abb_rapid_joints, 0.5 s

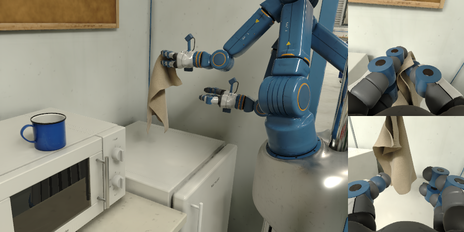R joints -47 63 -8 123 -12 -84 85, 401 256 1126, 57 82 5, 82 -57 0, 45, tips 0 -34 116, 15 33 117, -15 33 117. L joints -60 47 -90 140 25 -50 111, 449 410 1267, 69 72 -5, 72 -68 11, 0, tips 0 5 116, 19 -7 119, -17 -10 120. Torso joints 287. Camera -715 722 1426, 91 -27 -31, -27 -96 5
T_ROB_R: MoveAbsJ [-47.4,62.7,-8.3,123.1,-11.8,-83.5,84.7], vmax, fine, tool0;
T_ROB_R: g_MoveTo 44.7;
T_ROB_R: Set_thumb [0.0,-34.4,115.9];
T_ROB_R: Set_index [15.0,33.3,117.2];
T_ROB_R: Set_middle [-15.0,32.7,117.1];
T_ROB_L: MoveAbsJ [-60.4,46.7,-90.0,140.4,25.2,-49.9,111.3], vmax, fine, tool0;
T_ROB_L: g_MoveTo 0.0;
T_ROB_L: Set_thumb [0.0,5.3,116.5];
T_ROB_L: Set_index [19.4,-6.6,118.9];
T_ROB_L: Set_middle [-17.0,-9.7,120.3];
Set_torso [286.8];

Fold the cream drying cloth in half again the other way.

T_ROB_R: MoveAbsJ [-46.1,62.4,-9.6,122.8,-15.9,-83.2,86.0], vmax, fine, tool0;
T_ROB_R: Set_index [15.0,33.4,117.2];
T_ROB_R: Set_middle [-15.0,32.6,117.0];
T_ROB_L: MoveAbsJ [-57.6,48.3,-87.9,140.5,27.2,-56.0,113.7], vmax, fine, tool0;
T_ROB_L: Set_thumb [0.0,-10.9,103.9];
T_ROB_L: Set_index [15.0,6.3,111.2];
T_ROB_L: Set_middle [-15.5,7.6,110.2];
